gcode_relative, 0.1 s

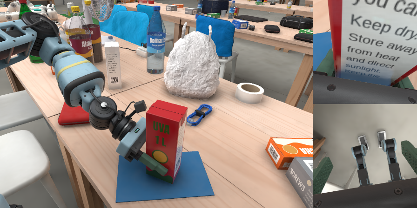R 366 10 228, 0 0 -100, 0 -100 0, 110. L 493 371 55, 85 -31 -42, -35 -94 -1, 60. Camera 479 -3 457, -4 85 -53, 100 7 3

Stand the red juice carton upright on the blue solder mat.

T2 G91 G1 X0.0 Y-1.3 Z-3.2 A0.0 B0.0 C0.0 S50.0
